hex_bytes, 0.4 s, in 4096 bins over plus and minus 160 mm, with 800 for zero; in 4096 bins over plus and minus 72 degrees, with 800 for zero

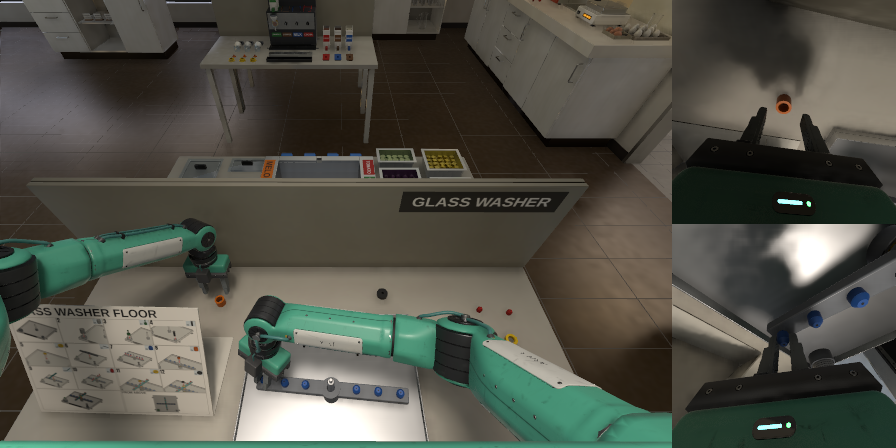R -171 785 208, -16 94 -30, 85 -2 -52, 16. L -349 799 457, 0 98 -18, 100 0 0, 50. Base. Head 0 48. Camera 867, 0 75 67, 100 0 0

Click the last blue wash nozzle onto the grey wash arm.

84C7E594179E838822FED7FB8027FD8008008008B1800800800800800
